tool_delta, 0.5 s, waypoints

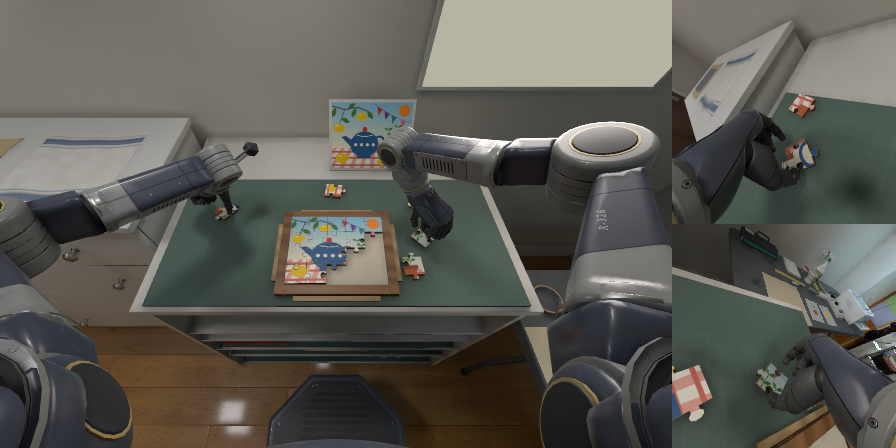R 232 557 386, 2 100 -2, 80 -2 -60, 32, tips 15 14 125, 15 79 125, 6 43 74, -10 40 66, -21 39 59. L -314 557 471, -2 100 1, 82 2 -57, 32, tips 15 -14 124, 15 -79 125, 6 -43 74, -10 -40 66, -21 -40 59. Base. Head 0 54. Camera 606, 0 81 59, 100 0 0

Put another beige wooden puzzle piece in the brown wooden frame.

R502502501500501499500t500500500i500500500m500500500r500500499l500500500 L501501500500500500501t500500500i500500500m500500500r500500500l500500500 B501500500
